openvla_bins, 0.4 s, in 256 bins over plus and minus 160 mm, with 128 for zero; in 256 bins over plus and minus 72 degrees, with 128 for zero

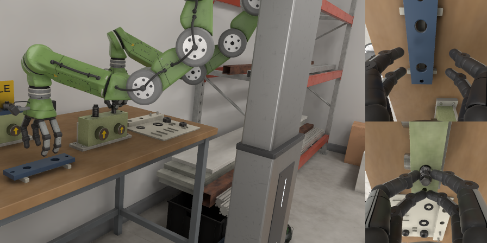R -263 -66 1317, -9 96 25, -87 -20 46, 14, tips 18 -15 146, 18 14 147, -18 7 143, -18 -6 143. L -422 74 993, -8 96 25, -82 -21 54, 70, tips 18 44 147, 18 -42 147, -18 -42 147, -18 43 147. Base. Camera 426, 9 -96 -25

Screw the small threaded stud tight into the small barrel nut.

131 109 128 128 126 127 44 127 124 128 128 133 128 128 132 128 128 124 128 128 128 128 128 128 128 142 128 128 128 128 128 128 128 128 128 128 128 128 128 128 128
